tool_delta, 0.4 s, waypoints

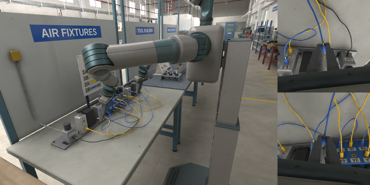R -32 490 1331, -25 94 24, -70 0 -72, 13. L -260 492 892, -35 93 7, -19 0 -98, 13. Base. Camera 1448, -2 35 94, 100 5 0

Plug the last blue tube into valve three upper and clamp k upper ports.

R477604517489499473487 L441520533510499527487 B500500500
